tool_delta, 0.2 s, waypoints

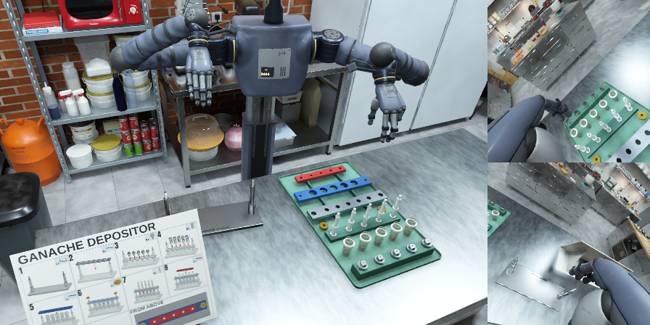R -105 511 1029, 0 100 0, 13 0 -99, 96, tips 15 -12 123, 21 106 124, 4 106 125, -13 107 122, -28 104 102. L 426 580 944, 0 100 0, -18 0 98, 82, tips 15 2 124, 24 -94 126, 6 -96 125, -10 -40 66, -22 -39 60. Base. Camera 914, 1 60 80, 100 -2 0

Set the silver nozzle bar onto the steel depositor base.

R500500500t500500500r500500500 L509498548500500494484t500491500i500505500m500508500r500500500l500500500 B500500500
